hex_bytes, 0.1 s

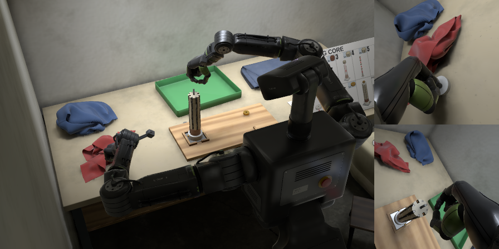R 3 914 1421, 1 100 0, -83 0 56, 0, tips 17 36 105, 20 50 107, 7 44 65, -10 42 58, -21 41 53. L -302 1156 1242, -6 100 -3, 58 1 -82, 0, tips 21 -44 80, 17 -49 125, 6 -44 74, -10 -40 66, -23 -39 59. Base. Camera 1180, -3 62 79, 100 4 0

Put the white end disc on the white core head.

800800800800800800FFF8078317E58097D37E08008037F28018077F38008008008288287FE800800800FFF800800800800800800800800800800800800800800800800800800
